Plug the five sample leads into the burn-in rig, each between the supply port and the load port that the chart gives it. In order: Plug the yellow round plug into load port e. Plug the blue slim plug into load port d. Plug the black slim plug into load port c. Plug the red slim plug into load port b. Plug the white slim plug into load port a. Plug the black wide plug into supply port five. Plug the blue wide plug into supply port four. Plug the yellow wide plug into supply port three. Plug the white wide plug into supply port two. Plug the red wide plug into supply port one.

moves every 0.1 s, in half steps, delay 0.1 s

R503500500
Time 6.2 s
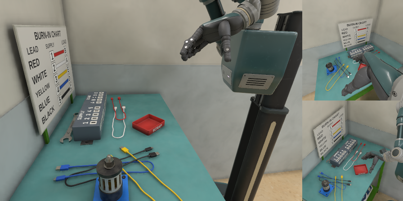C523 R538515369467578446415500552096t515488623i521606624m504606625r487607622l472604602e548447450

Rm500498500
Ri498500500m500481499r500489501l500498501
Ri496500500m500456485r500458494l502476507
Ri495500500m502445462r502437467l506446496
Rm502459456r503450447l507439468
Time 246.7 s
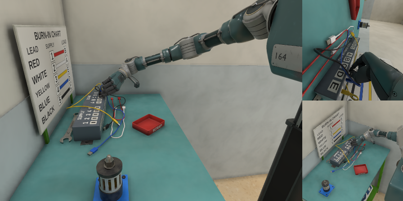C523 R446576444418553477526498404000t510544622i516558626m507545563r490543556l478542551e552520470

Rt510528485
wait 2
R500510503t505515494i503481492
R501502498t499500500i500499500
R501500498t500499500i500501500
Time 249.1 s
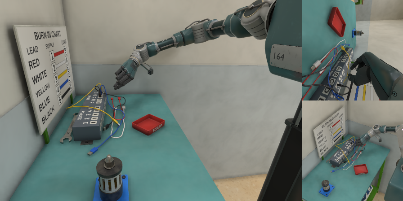C523 R466563439428566479525498403005t514532624i516562626m507544574r490541566l479538559e567500482

Rt500467501i499534500
Rt501463498i500536497
Rt501472496i501524496
hold
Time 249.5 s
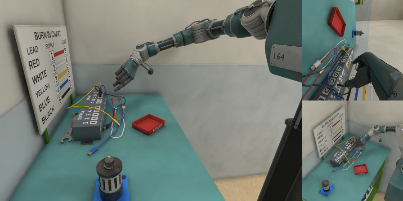C523 R466563439428566479525498403052t514502626i514595626m507544574r490541566l479538559e567500482

hold
hold
hold
Re493494499
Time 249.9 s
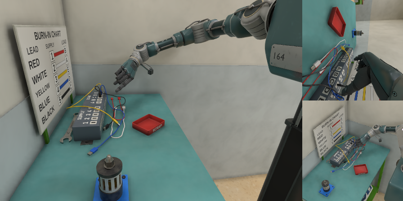C523 R466563439428566479525498403072t515488623i515606624m507544574r490541566l479538559e567500482

hold
R501496498e490488499
R503498497e493488499
Re493490499
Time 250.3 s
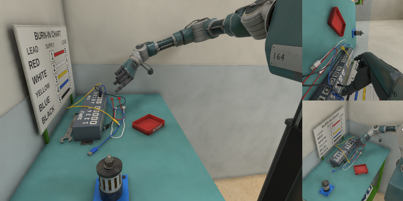C523 R466563439428566479526498403072t515488623i515606624m507544574r490541566l479538559e566499482

hold
Re493494499
hold
Re493490499
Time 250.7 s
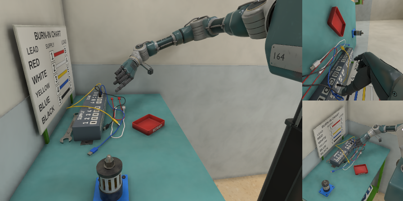C523 R466563439428566479525498403072t515488623i515606624m507544574r490541566l479538559e565496482

hold
R501496498502500501500e492488501
R503496497498502499500t500511502i500495502e493492499
R500488497491508495500t500516502i500489502e497494500
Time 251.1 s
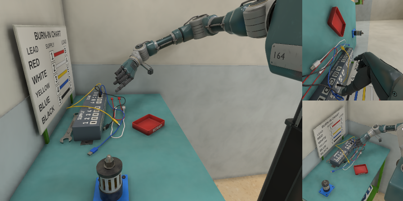C523 R466563439428566480525498403072t515488623i515606624m507544574r490541566l479538559e564494482

R503490500483516489500t500515498i500489501
R501488498480522486500t500511493i500489498
R501492498476524485500t500510486i500489491
R500492497475524487500t501510485i501487484
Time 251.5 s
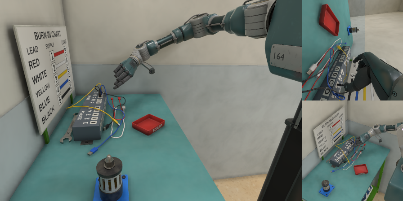C523 R466561439431570480512485402045t515507620i515590624m507544574r490541566l479538559e565493482

R498494499473524488500t501511489i501489485
R498494499473524488500t501513494i501490491
R497496500474524491500i501490497
R497494500474526491500t501504499i501494499
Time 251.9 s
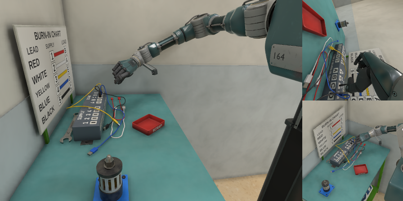C523 R465560439434572479495468405025t516520607i516576608m507544574r490541566l479538559e566493482

R496496502475526492500i501495500
R496496505474528494500t500499500i500496500
R495498509475528495500
R495498512478530495500t500503500
